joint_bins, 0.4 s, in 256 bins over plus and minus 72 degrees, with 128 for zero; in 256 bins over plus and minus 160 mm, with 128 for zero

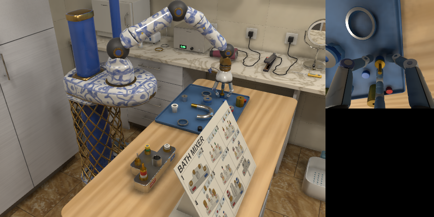R joints -39 54 -6 81 8 45 -18, 506 314 25, -1 0 -100, 67 75 0, 34, tips 0 -25 147, 22 12 147, -21 12 146. Torso joints 591. Base. Camera 959 -1096 810, -44 74 -52, 86 50 -2

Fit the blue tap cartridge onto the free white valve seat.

128 128 128 128 128 128 128 42 128 132 128 124 126 128 131 126 128 128 128 128 128
